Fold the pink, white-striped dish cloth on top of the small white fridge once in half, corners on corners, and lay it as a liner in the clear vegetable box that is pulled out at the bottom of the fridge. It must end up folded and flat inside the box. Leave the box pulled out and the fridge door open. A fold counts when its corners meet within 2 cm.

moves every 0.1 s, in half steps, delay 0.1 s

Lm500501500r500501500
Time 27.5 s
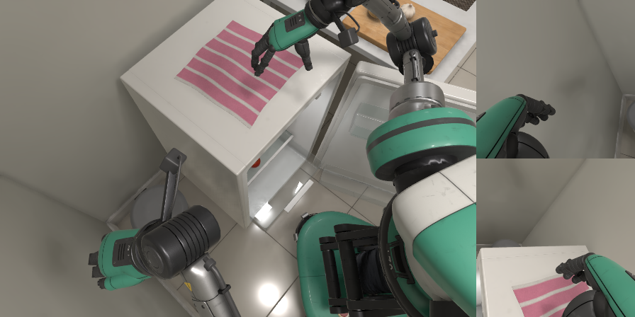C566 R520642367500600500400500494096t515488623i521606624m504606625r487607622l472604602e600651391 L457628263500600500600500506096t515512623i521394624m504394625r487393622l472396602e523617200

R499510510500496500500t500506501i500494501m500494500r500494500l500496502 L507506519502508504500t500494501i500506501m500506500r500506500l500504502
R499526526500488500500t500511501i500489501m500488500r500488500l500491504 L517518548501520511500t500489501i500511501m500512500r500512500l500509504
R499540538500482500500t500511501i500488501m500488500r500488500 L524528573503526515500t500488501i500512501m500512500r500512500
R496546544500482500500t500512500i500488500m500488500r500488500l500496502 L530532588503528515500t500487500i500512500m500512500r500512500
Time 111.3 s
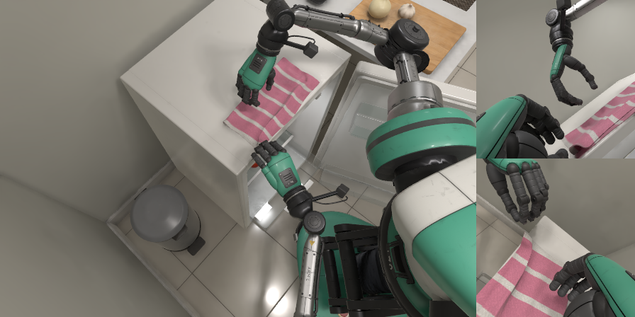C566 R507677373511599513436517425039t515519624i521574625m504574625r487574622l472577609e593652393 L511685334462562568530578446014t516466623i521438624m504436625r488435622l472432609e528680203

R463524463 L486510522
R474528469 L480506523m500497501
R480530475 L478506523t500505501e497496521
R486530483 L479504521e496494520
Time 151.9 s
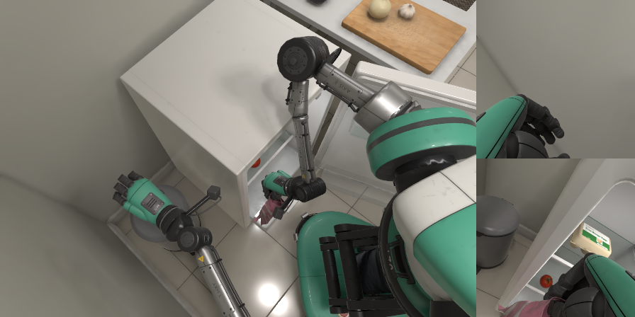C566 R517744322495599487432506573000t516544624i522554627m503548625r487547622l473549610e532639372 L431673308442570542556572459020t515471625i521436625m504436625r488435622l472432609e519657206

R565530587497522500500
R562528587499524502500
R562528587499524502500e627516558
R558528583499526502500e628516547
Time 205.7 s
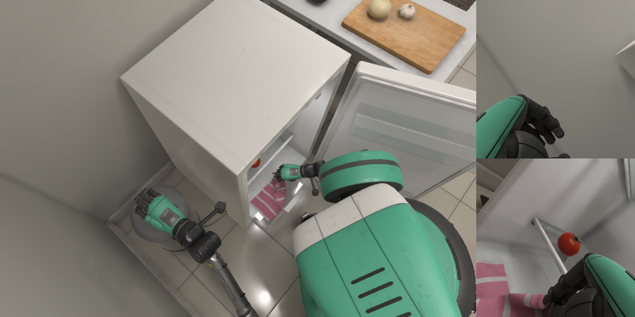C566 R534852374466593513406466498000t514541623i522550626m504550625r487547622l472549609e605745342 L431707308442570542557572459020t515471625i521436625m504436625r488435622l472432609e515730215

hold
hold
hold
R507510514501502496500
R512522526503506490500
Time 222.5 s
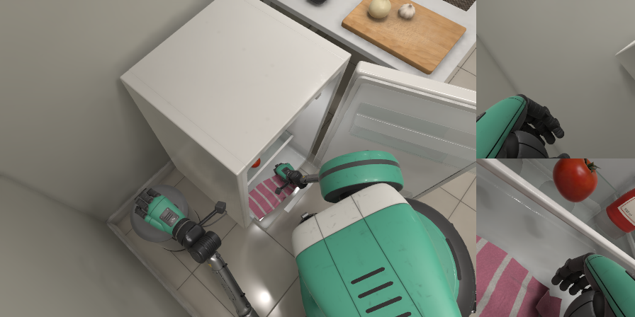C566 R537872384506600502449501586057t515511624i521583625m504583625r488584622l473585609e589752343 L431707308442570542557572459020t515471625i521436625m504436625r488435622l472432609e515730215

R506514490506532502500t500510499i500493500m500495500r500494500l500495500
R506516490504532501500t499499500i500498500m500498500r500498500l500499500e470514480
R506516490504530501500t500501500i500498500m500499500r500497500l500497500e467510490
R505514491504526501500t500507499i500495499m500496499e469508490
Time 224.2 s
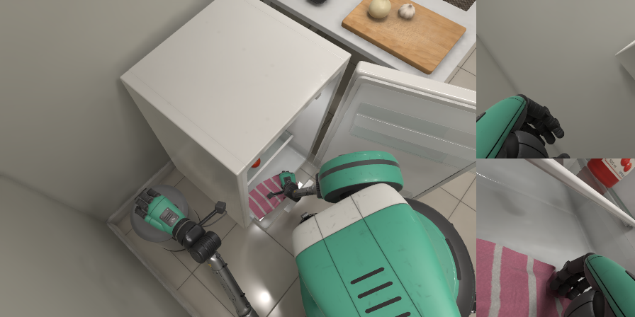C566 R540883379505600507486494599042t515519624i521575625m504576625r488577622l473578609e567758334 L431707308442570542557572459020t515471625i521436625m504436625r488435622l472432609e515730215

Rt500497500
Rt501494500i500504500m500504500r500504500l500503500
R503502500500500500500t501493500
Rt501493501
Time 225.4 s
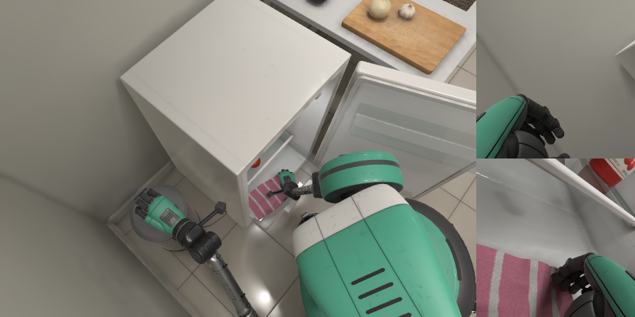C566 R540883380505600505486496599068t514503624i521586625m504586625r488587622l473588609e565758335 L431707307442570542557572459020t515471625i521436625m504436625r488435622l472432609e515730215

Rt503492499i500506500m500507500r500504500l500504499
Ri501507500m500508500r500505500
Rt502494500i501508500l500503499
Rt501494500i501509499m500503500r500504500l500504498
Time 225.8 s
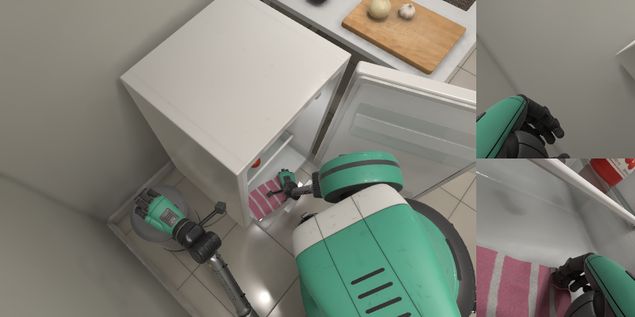C566 R540883380505600505486496599080t516497623i521591625m504593625r488591622l472592608e565758335 L431707308442570542557572459020t515471625i521436625m504436625r488435622l472432609e515730215

R501500498t501494500i500508499m500502500r500505500l500505498
Rt500495500i500508499m500503500r500505500l500505498
Rt500496499i500503500m500504500r500505500l499505498
R498500499500500500500i500500501m500504500r500504500l500504498
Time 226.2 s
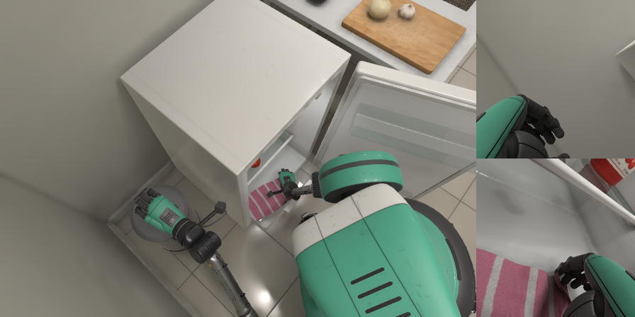C566 R540883380505600505486496599095t516489623i521602625m504597625r487597622l472597606e565758335 L431707308442570542557572459020t515471625i521436625m504436625r488435622l472432609e515730215

Rt500497499i500500501m500506500r500505499l500504498
Rt500498499m500504500
R502498501t500499500r500503500
Rt500501500
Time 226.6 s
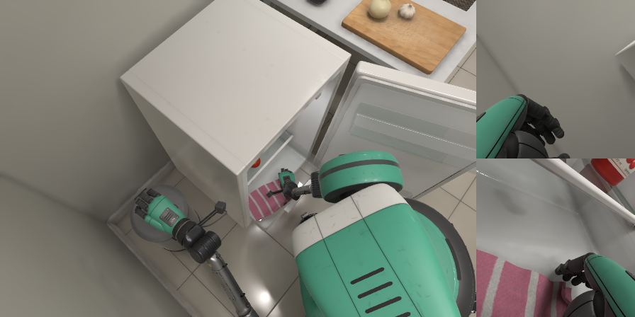C566 R540884380505600504486496599096t516486622i521603625m504603625r487603621l472602604e564758335 L431707308442570542557572459020t515471625i521436625m504436625r488435622l472432609e515730215

Ri500503499m500502500r500502500l500502499
Rt499501501i500504499m500503500r500502500
Rr500502500l500502499
hold
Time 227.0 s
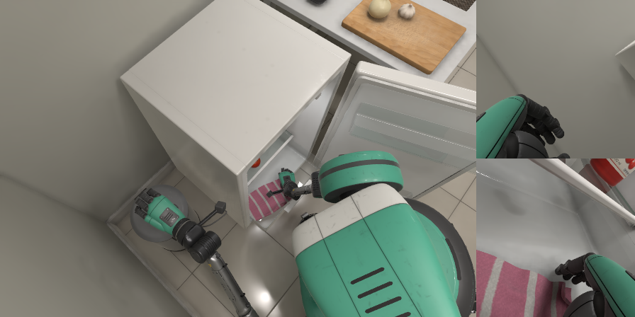C566 R540883380505600505486496599096t516486622i521604625m504605625r487605622l472604603e564758335 L431707308442570542557572459020t515471625i521436625m504436625r488435622l472432609e515730215

Rt500501501
R500500500
hold
hold
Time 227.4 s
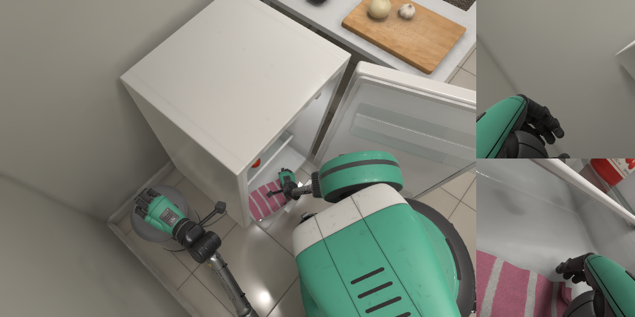C566 R540884380505600505486496599096t515487623i521606624m504606625r487607622l472604602e564758335 L431707308442570542557572459020t515471625i521436625m504436625r488435622l472432609e515730215

Rt500501501
hold
hold
R498486499500498500500
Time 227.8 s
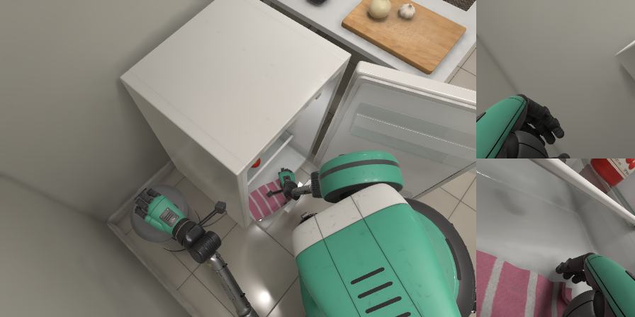C566 R540883380505600505486496599096t515488623i521606624m504606625r487607622l472604602e564758335 L431707308442570542557572459020t515471625i521436625m504436625r488435622l472432609e515730215

R496472499497494500500t500503501i500498501m500498500r500497500l500498501
R497468503497490500500m500497500
R494472500496484499500t500505501i500494501m500498500
R496478499496480499500m500495500r500496500l500499501
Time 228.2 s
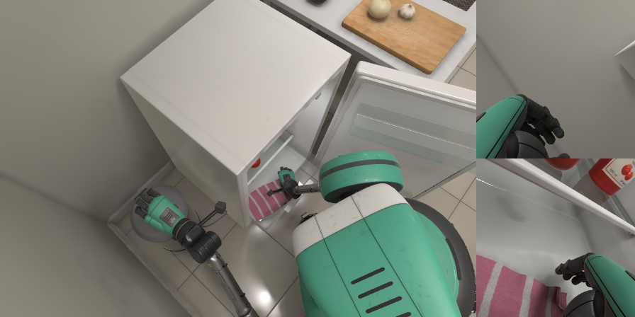C566 R539878380505600503480498598096t515490624i521603625m504604625r487604622l472602603e577757335 L431707308442570542556572459020t515471625i521436625m504436625r488435622l472432609e515730215

R495480496494476500500t500506501i500499500m500499500r500495500l500496502
R495482496493474499500t500521503i500495501m500495501r500495500
R497484497494474498500t500504500i500503498m500496500l501500500
R497486497496476499500t500504499i500499498m500491500r500493500l500498501
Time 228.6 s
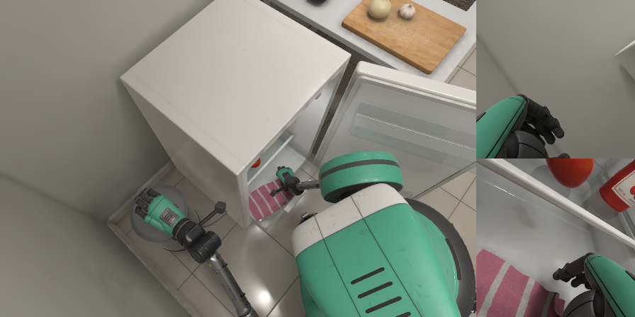C566 R538874379506600500463503593076t515505626i521592628m504600626r487598622l472599605e586754338 L431707308442570542557572459020t515471625i521436625m504436625r488435622l472432609e515730215

R497488497496482499500t500500498i500500498m500489500r500490500l500495503
R498492499496490499500t500499499i500497498m500496500r500495500l500493503
Rt500502500i500495499m500496500r500496500l500492503
Rt500502500i500498500m500497500
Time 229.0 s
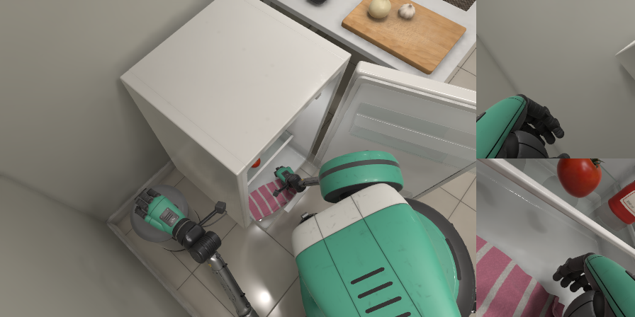C566 R537872379508600498452505588072t515504625i521591626m504590626r487590622l473592608e590752342 L431707308442570542557572459020t515471625i521436625m504436625r488435622l472432609e515730215

Rt500502500m500499500
Rt500507500i500498500m500499499r500499500l499503499
Rt500504500i499500500m500494498r500498500
Rt500495501i498507500m500479490r500484496l500496501
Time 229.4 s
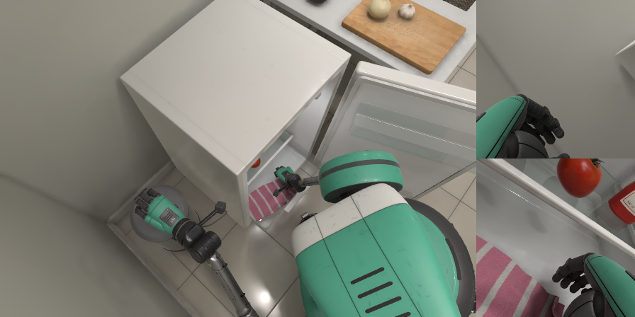C566 R537872379508600498452506588064t515509625i521588626m504588625r488588622l473587610e590752342 L431707308442570542557572459020t515471625i521436625m504436625r488435622l472432609e515730215

Rt500488500i496513499m501461471r501464481l504469496
Rt500484499i495512499m502464456r502457458l507452475
Rt500487498m502480462r502473454l505462453
Rt500489498i498505499r501489471l502486459
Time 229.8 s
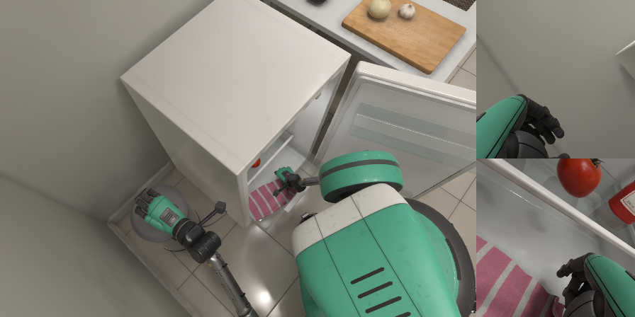C566 R537872379508600498453506588063t515496625i516602625m505545587r489544589l479543595e590752342 L431707308442570542557572459020t515471625i521436625m504436625r488435622l472432609e515730215

Rr501498490l499502478
Rr500500498l500502492
Rr500500498l500501497
R501500498t500503501i500498501r500500495l500500498
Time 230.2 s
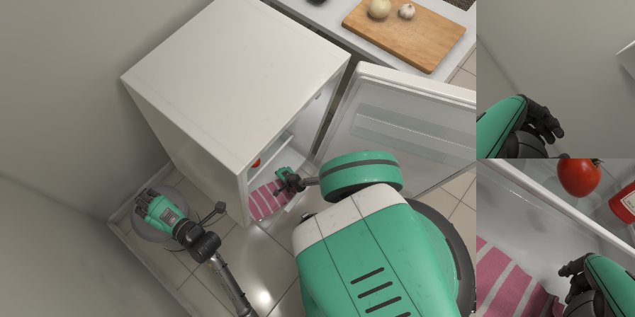C566 R537872379508600498453506588071t515488623i515604624m506543575r490540570l479539561e590752342 L431707308442570542557572459020t515471625i521436625m504436625r488435622l472432609e515730215

R503502497497502497500t500505502i500495502m500500499r500500496l500500498
R505504497493504496500t500516504i500484504m500500497r500500497l500500497
R504506498491504498500t500503500i500497500m500501500l501500500
R507506498490504497500t500503500i500502499m500500501
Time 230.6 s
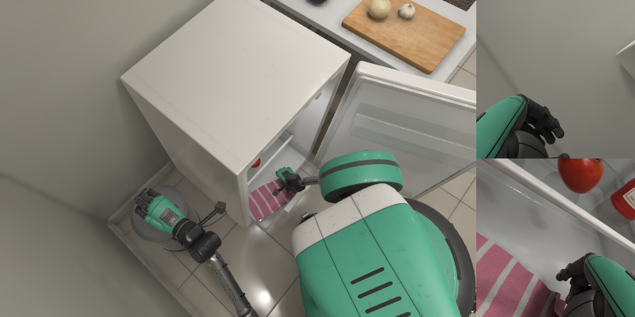C566 R538873378509599494454509588055t515497626i515592627m506543573r490540566l478539559e590752343 L431707308442570542557572459020t515471625i521436625m504436625r488435622l472432609e515730215

R507506498490504497500i500506498
R507506498490504497500t500503499i500501498
R507506498490504497500i500498498
R507506498491504495500t500503499i500496498
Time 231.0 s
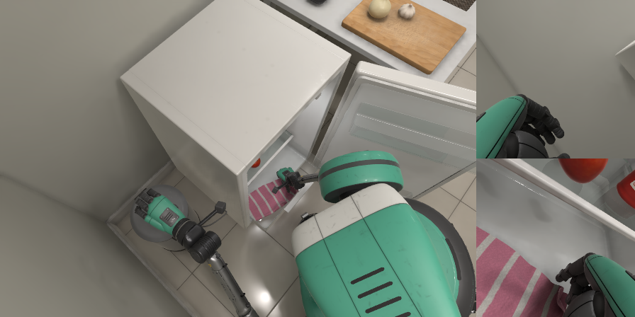C566 R539874377511598486457517589054t515499625i515593627m506543574r490540566l479539560e588751345 L431707308442570542557572459020t515471625i521436625m504436625r488435622l472432609e515730215

R505506497491504495500t500505500i500499499
R505506497491504498500t500506500i500495500
R507506495491504498500t500507500i500494500
R508506497490504497500t500506500i500494500
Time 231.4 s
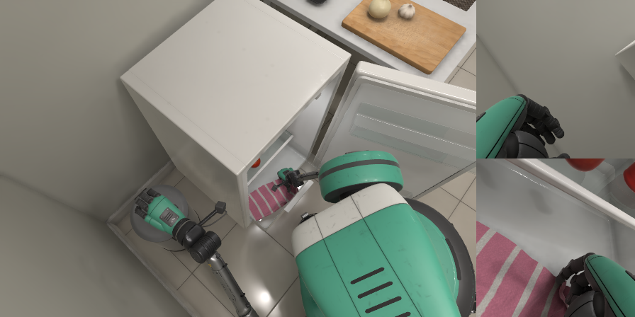C566 R541876376513597479460524589046t515505624i515588625m506543574r490540566l479539560e586751348 L431707308442570542557572459020t515471625i521436625m504436625r488435622l472432609e515730215

R507506498490504497500t500505500i500495500
R506506500491504498500t500504500i500495500
R503512500t500516499i501484499m500500498r500501498l500500498
R502518501498500499500t500502500i500499500m499500500r500501500l500499500
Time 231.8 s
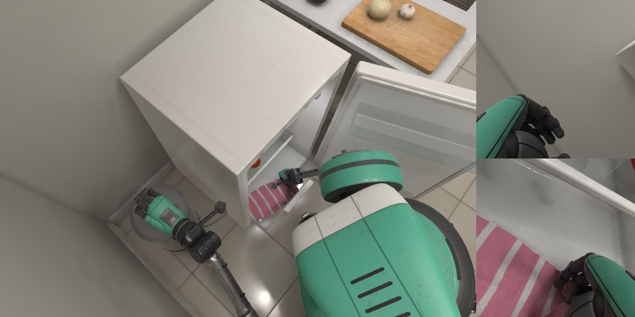C566 R542878375514595472463531588036t515511624i515580625m506543574r490540566l479539560e584751350 L431707308442570542557572459020t515471625i521436625m504436625r488435622l472432609e515730215

R503516500m500500501r500500501
R502508501m500500501l500500501
R500504500i500503500
hold
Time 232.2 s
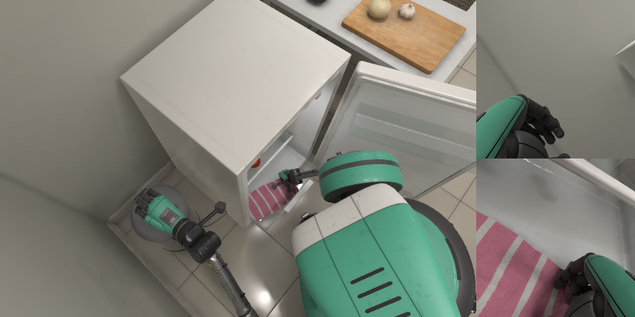C566 R543880376515595472464532588034t515513624i515580625m506543575r490540566l479539560e580752349 L431707308442570542557572459020t515471625i521436625m504436625r488435622l472432609e515730215

hold
R502498501
R503498503
R505498507
R506496508
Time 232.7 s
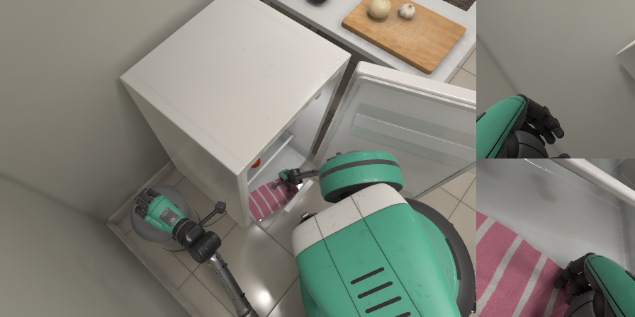C566 R543880376515595472464531588035t515512624i515581625m506543574r490540566l478539560e580752349 L431707308442570542557572459020t515471625i521436625m504436625r488435622l472432609e515730215

R508496509
R508494509
R509492511
R511490512
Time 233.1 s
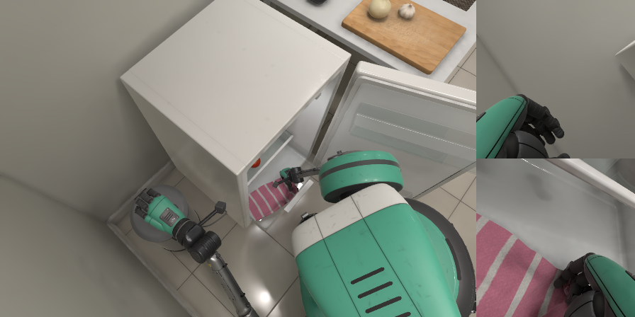C566 R544880378515595472463531588035t515512624i515581625m506543574r490540566l478539560e581751350 L431707308442570542557572459020t515471625i521436625m504436625r488435622l472432609e515730215

R511488512
R510488513
R511490518
R514492520
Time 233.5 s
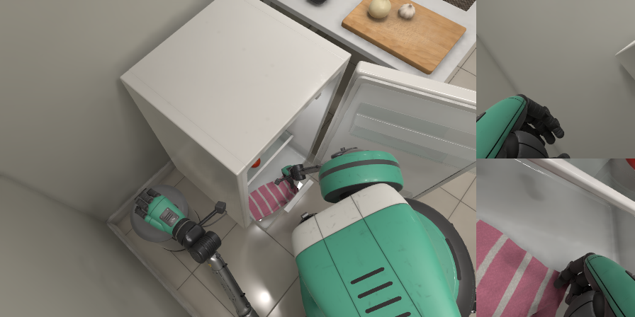C566 R546877380515595472464531588035t515512624i515581625m506543574r490540566l478539560e584749352 L431707308442570542557572459020t515471625i521436625m504436625r488435622l472432609e515730215

R516492521
R511480518
R499468507e527476523
R479474500506498502500e519488508
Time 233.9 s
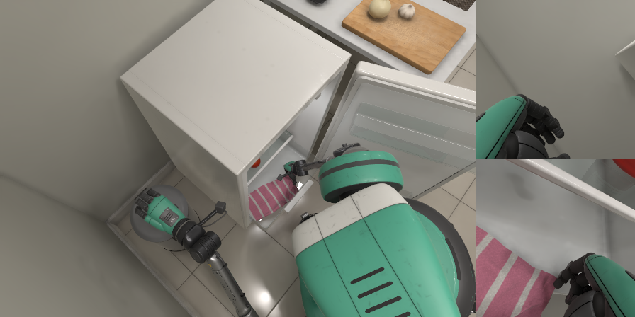C566 R549875384515595472463531588035t515512624i515581625m506543574r490540566l478539560e586747356 L431708308442570542557572459020t515471625i521436625m504436625r488435622l472432609e515730215

R459486496512494505500
R450492494513494506500
R451492495513494506500
R471494497509496505500
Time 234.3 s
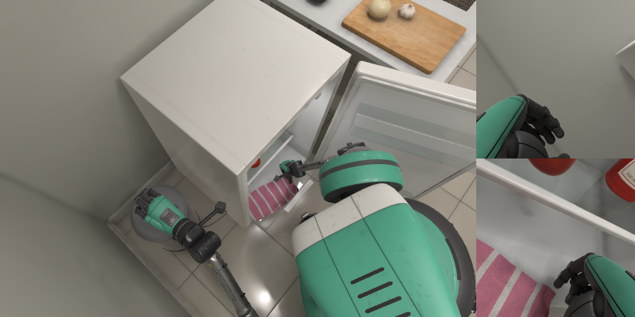C566 R542871384513597479460524588035t515512624i515581625m506543574r490540566l478539560e588747355 L431708308442570542557572459020t515471625i521436625m504436625r488435622l472432609e515730215

R490498499
hold
hold
hold
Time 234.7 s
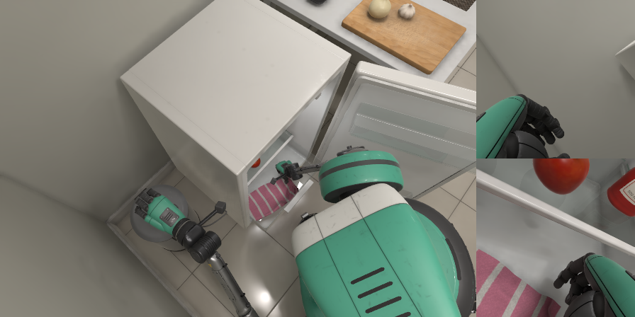C566 R538870384511598483458520589035t515512624i515581625m506543574r490540566l478539560e588748353 L431707308442570542557572459020t515471625i521436625m504436625r488435622l472432609e515730215

hold
R507506495500496500500t500501500
R516514490503490500500t500509500i500492500m500500499r500500499l500500499
R518516489503488500500t500503500i500498500m500501500r500500499l501500500
R518516489502490501500t500504500i500495500m500501500r500501500
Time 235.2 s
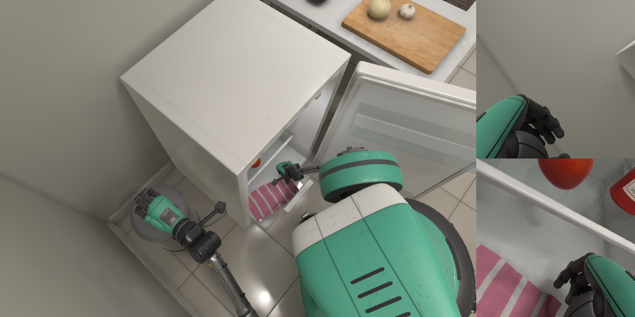C566 R539872383512598485455519587032t515515624i515579625m506543574r490540566l478539559e588749351 L431707308442570542557572459020t515471625i521436625m504436625r488435622l472432609e515730215

R518516489502490501500t500503500i500496500m500500501r500500501
R519516490503490500500m500499500
R518516489503490500500t500504500i500495500
R516518490503492500500t500504500i500496500
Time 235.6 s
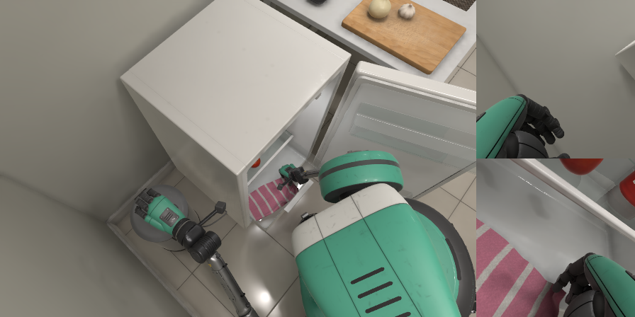C566 R543875381513598487448518584024t515519624i515574625m506544575r490540566l479539560e588750348 L431707308442570542557572459020t515471625i521436625m504436625r488435622l472432609e515730215

R512524492503494500500
R505528497t500509498i501491498m500500499r500500498l500500499
R501524498t501519495i502481494m500500497r500500497l500500497
R500518497t499497500i499504500m500501500r500500501l499500500
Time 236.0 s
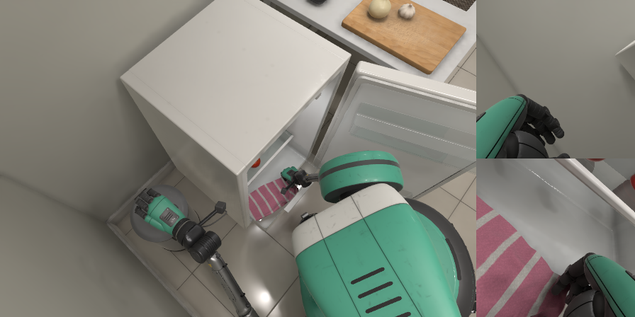C566 R546881380513599489444516582016t516525624i516568625m506543574r490540566l479539559e583754343 L431707308442570542557572459020t515471625i521436625m504436625r488435622l472432609e515730215

R498510496502500501500r500500501l500500501
R497502497503500503500i498512503m500500502
R497500497503500503500t500492501i499513502
R496502499503500503500t500497500
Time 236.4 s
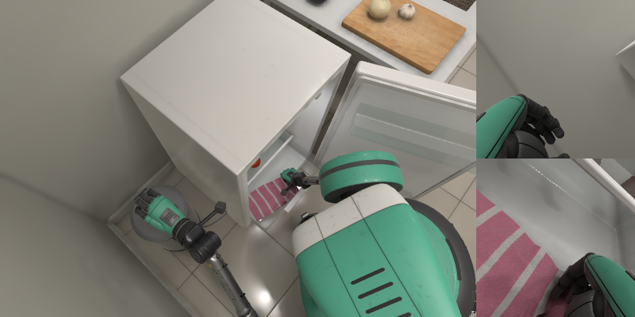C566 R546883380513599491444515582016t515523624i516565624m506544574r490540566l479539559e579756339 L431707308442570542556572459020t515471625i521436625m504436625r488435622l472432609e515730215

R497502497503500503500t500495501i499518502
Rt500499500i499515502e494502492
R498502499502500501500t501494500i500522501
R497504500502500501500t501500500i500517501e493500502
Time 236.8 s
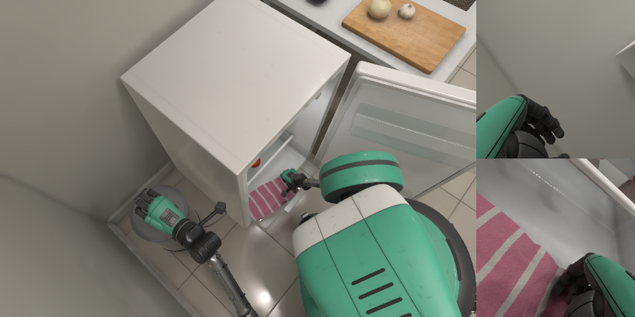C566 R545883380510599493444512582024t514518624i515570624m506543574r490540566l479539559e578757335 L431707307442570542557572459020t515471625i521436625m504436625r488435622l472432609e515730215

Rt500494500i500521500e492500506
R498504499500500500500t500498500i500516500
R497504500500500500500t500493500i501522499
R497506500500500500500t500497500i501514499
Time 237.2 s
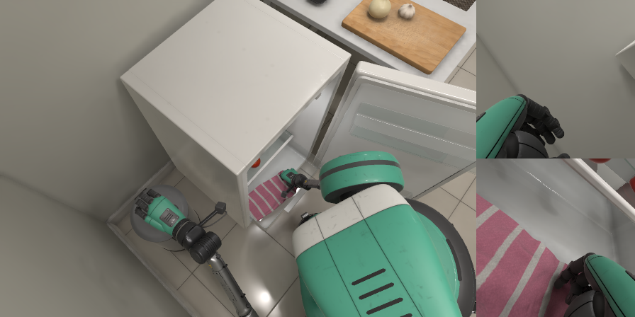C566 R544882380509599495444509582035t515514624i515584625m506543574r490540566l479539559e578757335 L431707307442570542557572459020t515471625i521436625m504436625r488435622l472432609e515730215

R497506500500500500500t500493500i502514499
R497506500i502507499
R497504500498500499500t500493500i502506500
R497504500498500499500t500493500
